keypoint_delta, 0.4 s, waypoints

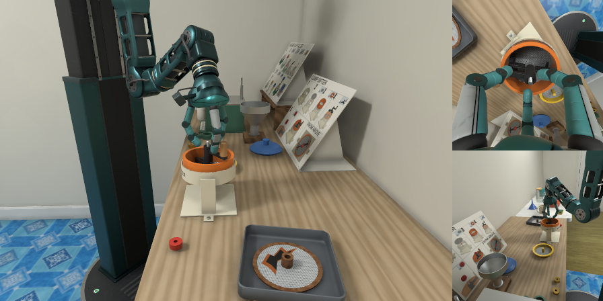R -43 241 682, 0 100 0, -36 0 93, 47, tips 0 -39 155, 24 14 152, -24 14 152. Base. Camera 412, 0 36 93, 100 0 0

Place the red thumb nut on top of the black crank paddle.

R490457471493501505506501495t500510498i501500500m499500500 B500500500
